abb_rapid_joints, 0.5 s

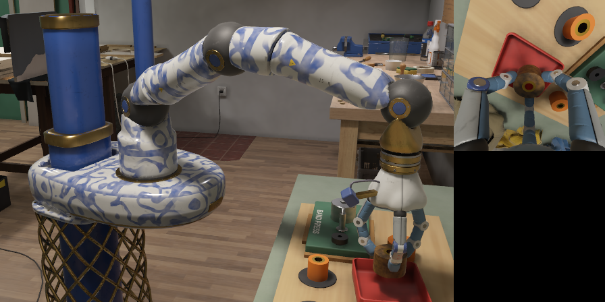R joints 22 58 24 52 -21 73 -114, 667 -128 87, 1 0 -100, -37 93 0, 45, tips 0 -31 146, 26 15 146, -26 15 145. Torso joints 508. Base. Camera 805 -898 502, -48 82 -31, 86 50 0
MoveAbsJ [22.3,57.9,24.2,52.4,-21.1,72.7,-114.2], vmax, fine, tool0;
g_MoveTo 44.9;
Set_thumb [0.0,-31.4,145.9];
Set_index [26.2,15.4,145.8];
Set_middle [-25.5,14.7,145.3];
Set_torso [508.5];
Set_base [0.0,0.0,0.0];

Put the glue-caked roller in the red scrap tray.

MoveAbsJ [22.3,60.3,23.6,54.4,-21.7,68.5,-113.7], vmax, fine, tool0;
g_MoveTo 29.9;
Set_thumb [0.0,-9.4,137.0];
Set_index [-1.2,-1.0,131.2];
Set_middle [0.7,-0.2,131.1];
Set_base [0.2,0.0,0.0];
